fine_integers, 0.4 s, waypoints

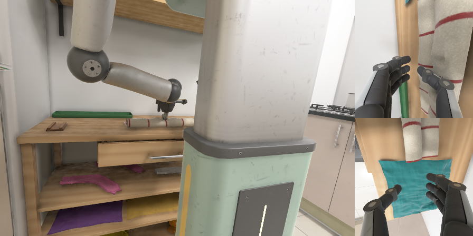R 461 -249 917, 24 3 -97, 97 7 24, 53, tips 0 -37 145, 23 35 147, 0 34 147, -23 35 147. L 518 -23 864, 81 -11 -58, -57 7 -82, 14, tips 0 16 145, 23 -16 146, 0 -16 147, -23 -15 146. Base. Camera -362 238 1014, 92 -36 -19, -35 -93 8
46084,-24908,91698,20260,21709,2773,5322,0,-3652,14507,2303,3512,14682,0,3440,14703,-2303,3469,14672,51840,-2308,86381,-15563,17660,-9214,1436,0,1626,14471,2303,-1580,14641,0,-1580,14699,-2303,-1547,14631,0,0,0

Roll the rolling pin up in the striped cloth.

46106,-24873,91624,20300,21737,2736,5350,0,-3674,14503,2303,3518,14703,0,3416,14688,-2303,3420,14614,52260,-2186,86139,-15587,17642,-9221,2036,0,2288,14609,2303,-1587,14636,0,-1570,14703,-2303,-1575,14640,-73,-2,-1
